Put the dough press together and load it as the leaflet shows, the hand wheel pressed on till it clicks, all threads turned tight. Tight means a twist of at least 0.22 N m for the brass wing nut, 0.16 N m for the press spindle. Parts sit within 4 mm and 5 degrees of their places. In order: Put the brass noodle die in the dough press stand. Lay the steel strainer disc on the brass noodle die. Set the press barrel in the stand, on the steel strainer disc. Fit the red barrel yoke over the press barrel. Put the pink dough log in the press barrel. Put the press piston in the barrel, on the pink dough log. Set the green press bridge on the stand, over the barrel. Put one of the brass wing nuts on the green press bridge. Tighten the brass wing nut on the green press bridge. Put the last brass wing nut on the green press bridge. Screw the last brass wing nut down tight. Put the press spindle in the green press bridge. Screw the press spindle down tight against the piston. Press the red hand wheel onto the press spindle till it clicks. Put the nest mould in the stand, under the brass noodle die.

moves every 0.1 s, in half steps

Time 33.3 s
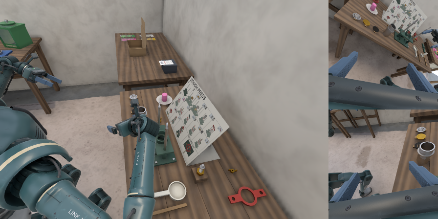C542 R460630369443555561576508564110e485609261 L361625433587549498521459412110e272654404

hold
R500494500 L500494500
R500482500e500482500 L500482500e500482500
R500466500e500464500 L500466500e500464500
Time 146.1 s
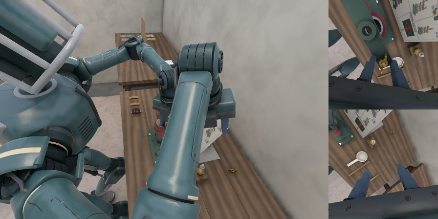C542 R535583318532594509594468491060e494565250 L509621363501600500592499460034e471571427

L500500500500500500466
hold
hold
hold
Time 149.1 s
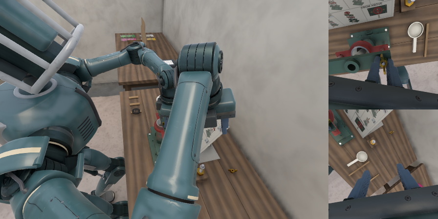C542 R535583318532594509594468491060e494565250 L509622363500600500485501401016e473576427

hold
L500500500500504500500
hold
L500500500500502500514
hold
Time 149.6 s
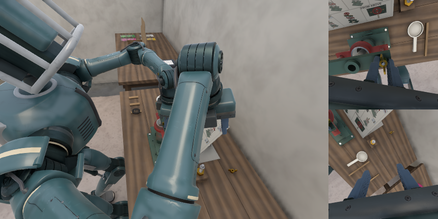C542 R535583318532594509594468491060e494565250 L509622363500600500484501401018e473576427

hold
L500500500500502500500
L500498500
L500484500
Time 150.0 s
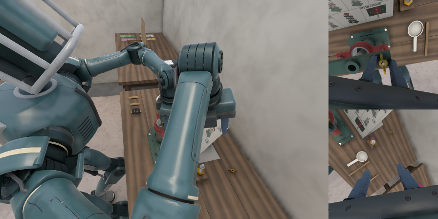C542 R535583318532594509594468491060e494565250 L509621363500600500483501401030e473576427

L499466504500500498500
L490448522498500489500
L480434547496500481500
L474430566494500472500
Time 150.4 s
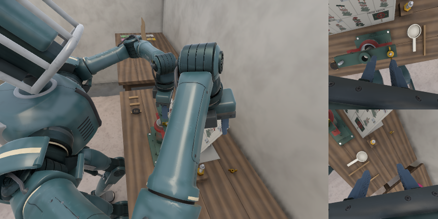C542 R535583318532594509594468491060e494565250 L506609369510599499483501401030e469571433

L473432570493500469500
L474440566495500470500
L478446558496500474500
L484462541496500483500
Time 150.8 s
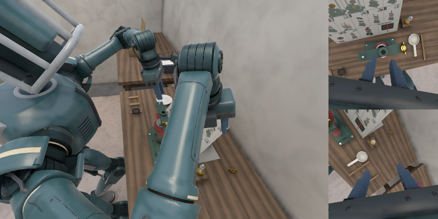C542 R534583318532594509594468491060e494565250 L501599381529596495483501402030e456567449

L489476526498500489500
L495490511
hold
L500500500500500500500
hold
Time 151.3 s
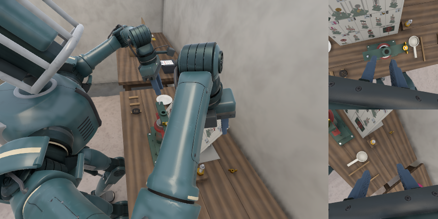C542 R535583318532594509594468491060e494565250 L500595384534594495483501402030e453567453

hold
B499499505
B497497513
B494495522
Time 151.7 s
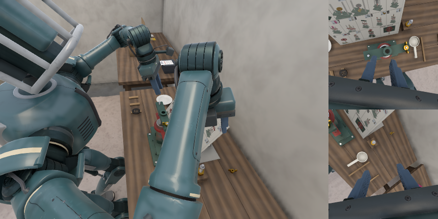C542 R535583319532594510595468493060e495565251 L499595385534594495484501401030e451567453

B492493531
B489490541
B487488549
B486486556
